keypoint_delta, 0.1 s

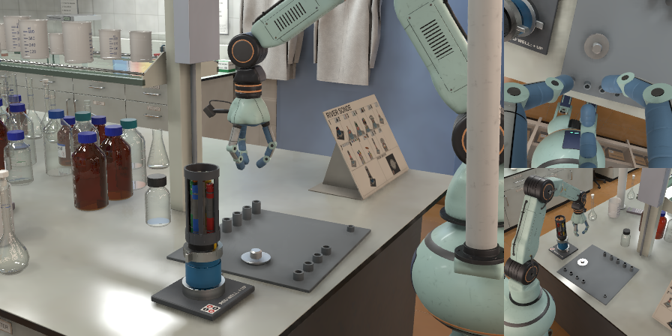R -5 386 1419, 1 100 -1, 65 0 76, 34, tips 0 -26 145, 22 13 145, -21 12 145. Base. Camera 1446, 0 27 96, 100 -1 0

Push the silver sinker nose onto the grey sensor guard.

R509545513500500505495500497t500500501i500500501m501500501 B500500500
